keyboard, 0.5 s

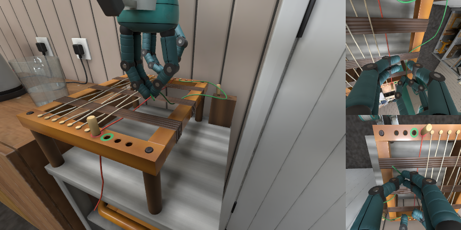R -38 88 249, -3 100 2, -94 -4 35, 0, tips 0 -6 146, 12 4 147, -12 5 147. L -15 73 353, 15 91 -38, 88 -30 -36, 14, tips 0 16 146, 12 -15 146, -12 -15 147. Base. Head 12 30. Camera 280, 0 50 87, 100 0 0

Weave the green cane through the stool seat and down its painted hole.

R> a16 r18 s66 k2 q5 j11 L> a21 r16 s42 k17 q48 j20 x1
